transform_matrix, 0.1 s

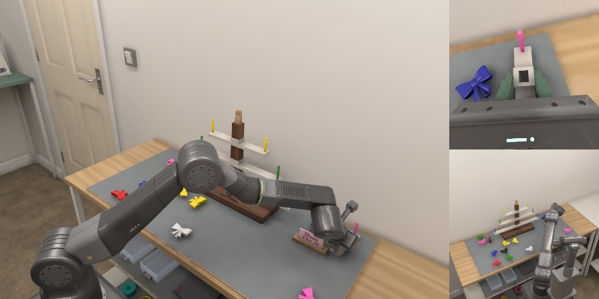R 693 -517 28, 68 -10 -72, -15 -99 0, 34. Base. Camera -161 -703 773, 69 55 -48, 63 -78 2
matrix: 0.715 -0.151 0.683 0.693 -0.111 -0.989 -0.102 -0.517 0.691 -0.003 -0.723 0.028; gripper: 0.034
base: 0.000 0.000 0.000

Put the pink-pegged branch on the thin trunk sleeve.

matrix: 0.712 -0.155 0.685 0.693 -0.113 -0.988 -0.106 -0.516 0.693 -0.001 -0.721 0.045; gripper: 0.026
